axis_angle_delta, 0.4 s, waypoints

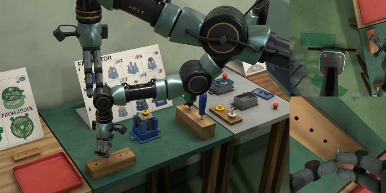R 579 -273 73, 0 0 -100, 40 91 0, 0, tips 0 -10 129, 12 8 131, -12 5 129. L 618 -3 524, 1 -2 -100, 5 -100 2, 126, tips 0 75 145, 12 -74 147, -12 -74 147. Base. Camera 630 883 964, -14 -86 -49, -99 16 1

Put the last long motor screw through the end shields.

right position: 0.1 0.0 0.8; rotation: -0.35 -0.93 0.14 0.2; thumb: 0.0 0.1 0.0; index: 0.0 -0.4 -0.2; middle: 0.0 -0.1 0.0
left position: -0.2 0.1 -0.2; rotation: 0.66 0.47 -0.58 0.3; thumb: 0.0 0.0 0.0; index: 0.0 0.0 0.0; middle: 0.0 0.0 0.0
base: 0.0 0.0 0.0
